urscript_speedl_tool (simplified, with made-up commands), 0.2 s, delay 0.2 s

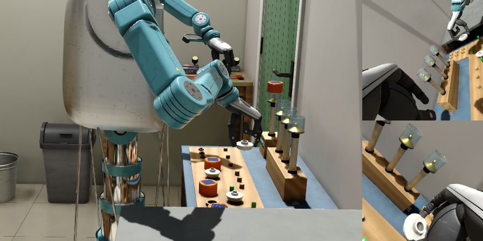R 196 458 1498, -1 100 0, 100 1 9, 28, tips 15 16 124, 16 75 125, 6 44 64. L 167 340 1949, 17 97 -20, -62 26 74, 6, tips 15 -32 124, 16 -62 126, 6 -43 74. Base. Camera 1404, 1 26 97, 100 -3 0

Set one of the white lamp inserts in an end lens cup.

right: speedl(in_tool([0.040, 0.151, -0.162, 0.00, 0.04, -0.36]), a=5)
right: rq_move(218)
right: set_thumb([0.000, 0.000, 0.000])
right: set_index([0.000, 0.000, 0.000])
right: set_middle([0.000, 0.000, 0.000])
left: speedl(in_tool([0.000, 0.000, 0.000, 0.00, 0.00, 0.00]), a=5)
left: rq_move(240)
left: set_thumb([0.000, 0.000, 0.000])
left: set_index([0.000, 0.000, 0.000])
left: set_middle([0.000, 0.000, 0.000])
set_base([0.000, 0.000, 0.00])
